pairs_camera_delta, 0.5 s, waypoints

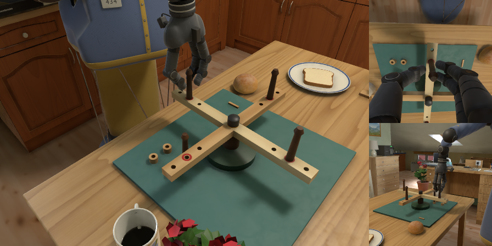R 9 -117 749, 8 75 66, 73 -49 47, 20, tips 0 -22 177, 15 20 178, -15 20 178. Camera 577, -2 -76 -65

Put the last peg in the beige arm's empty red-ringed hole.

position x=+0 y=-6 z=-4 rotation rx=+0.0 ry=+0.0 rz=+0.0 grip=+3 thumb thumb_x=+0 thumb_y=-1 thumb_z=+0 index index_x=+0 index_y=+2 index_z=+0 middle middle_x=+0 middle_y=+2 middle_z=+0
